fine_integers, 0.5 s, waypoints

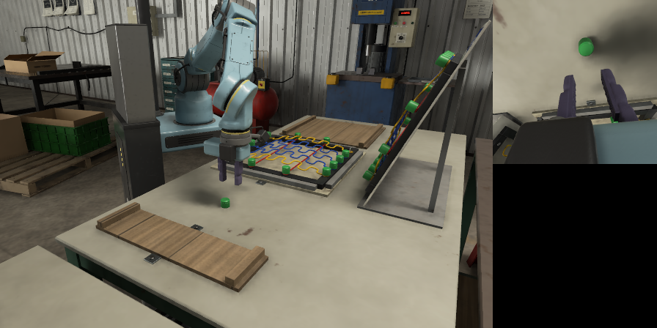R -53 -611 62, 0 0 -100, -51 86 0, 32. Base. Camera -365 -1263 375, 43 83 -36, 89 -46 0
-5279,-61126,6157,-8353,30282,16,3199,0,0,0

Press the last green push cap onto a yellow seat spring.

-6970,-61469,4648,-8366,30295,-3,3199,3,1,-1
